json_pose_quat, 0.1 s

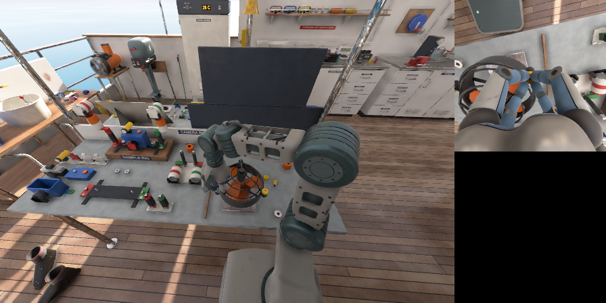R 359 275 179, 0 0 -100, 77 64 1, 12, tips 0 -16 157, 15 0 157, 0 16 158, -17 0 158. Base. Head 9 45. Camera 20 175 737, 70 11 -71, 16 -99 0
{"arm": {"position": [0.359, 0.275, 0.179], "rotation": [0.001, 0.425, 0.905, 0.002], "gripper": 0.012, "thumb": [0.000, -0.016, 0.157], "index": [0.015, 0.000, 0.157], "middle": [0.000, 0.016, 0.158], "ring": [-0.017, 0.000, 0.158]}, "base": [0.000, 0.000, 0.000], "head": [0.162, 0.785]}

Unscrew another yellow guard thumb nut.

{"arm": {"position": [0.357, 0.276, 0.174], "rotation": [0.001, 0.168, 0.986, 0.001], "gripper": 0.013, "thumb": [0.000, -0.017, 0.158], "index": [0.016, 0.000, 0.158], "middle": [0.000, 0.015, 0.158], "ring": [-0.015, 0.000, 0.157]}}
